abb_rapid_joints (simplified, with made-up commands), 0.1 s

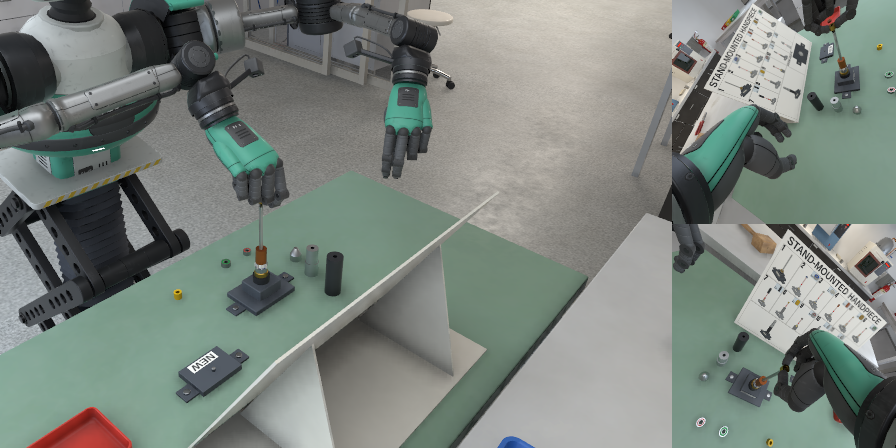R joints 104 28 -82 110 -120 89 -98, 502 12 174, 3 6 -100, 100 0 3, 1, tips 18 34 106, 18 58 108, 6 44 66, -10 42 59, -21 40 53. L joints 118 63 -102 88 118 -63 -34, 564 263 175, 1 -1 -100, -58 82 -1, 28, tips 15 -25 124, 24 -69 126, 7 -68 125, -10 -40 66, -21 -39 59. Torso joints 221. Base. Camera 1066 -528 656, -51 66 -55, 76 64 6
T_ROB_R: MoveAbsJ [104.0,28.2,-82.3,110.4,-120.0,88.9,-98.5], v10, fine, tool0;
T_ROB_R: g_MoveTo 1.4;
T_ROB_R: Set_thumb [17.5,34.3,105.7];
T_ROB_R: Set_index [18.3,57.6,108.0];
T_ROB_R: Set_middle [6.2,43.8,66.4];
T_ROB_R: Set_ring [-9.6,41.6,59.2];
T_ROB_R: Set_little [-21.4,40.4,53.5];
T_ROB_L: MoveAbsJ [118.0,62.8,-102.1,88.0,118.4,-63.2,-33.9], v10, fine, tool0;
T_ROB_L: g_MoveTo 27.9;
T_ROB_L: Set_thumb [15.1,-25.4,124.2];
T_ROB_L: Set_index [24.0,-68.7,125.6];
T_ROB_L: Set_middle [6.7,-68.0,125.1];
T_ROB_L: Set_ring [-9.9,-39.7,65.7];
T_ROB_L: Set_little [-21.4,-38.8,59.4];
Set_torso [220.8];
Set_base [0.0,0.0,0.0];

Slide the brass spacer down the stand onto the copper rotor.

T_ROB_R: MoveAbsJ [103.0,28.5,-83.2,110.8,-121.3,88.1,-97.8], v50, fine, tool0;
T_ROB_R: g_MoveTo 0.3;
T_ROB_R: Set_thumb [17.5,35.7,104.8];
T_ROB_R: Set_index [18.6,54.6,106.7];
T_ROB_R: Set_middle [6.1,43.8,66.9];
T_ROB_R: Set_ring [-9.7,41.0,59.7];
T_ROB_R: Set_little [-21.2,40.4,53.4];
T_ROB_L: g_MoveTo 28.0;
T_ROB_L: Set_thumb [14.8,-26.2,124.3];
T_ROB_L: Set_index [23.9,-68.8,125.3];
T_ROB_L: Set_middle [6.7,-67.9,125.1];
T_ROB_L: Set_ring [-9.9,-39.7,65.3];
T_ROB_L: Set_little [-20.9,-38.9,58.8];
Set_base [0.0,-0.1,0.0];
